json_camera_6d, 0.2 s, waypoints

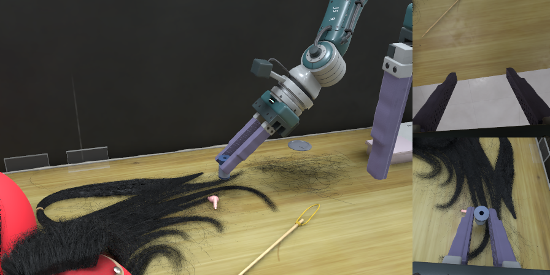R 33 42 719, -69 71 14, -24 -41 88, 22. L 200 19 389, -1 87 49, 97 -11 21, 80. Camera 414, 1 -90 -43
{"right": {"position": [0.033, 0.042, 0.719], "rotation": [-0.678, -0.574, -0.459, -0.243, -0.415, 0.877], "gripper": 0.022}, "left": {"position": [0.200, 0.019, 0.389], "rotation": [-0.238, -0.476, 0.846, 0.971, -0.110, 0.212], "gripper": 0.080}}

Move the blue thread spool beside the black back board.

{"right": {"position": [0.019, 0.027, 0.748], "rotation": [-0.696, -0.627, -0.349, -0.062, -0.433, 0.899], "gripper": 0.012}, "left": {"position": [0.200, 0.019, 0.389], "rotation": [-0.238, -0.476, 0.846, 0.971, -0.110, 0.212], "gripper": 0.080}}
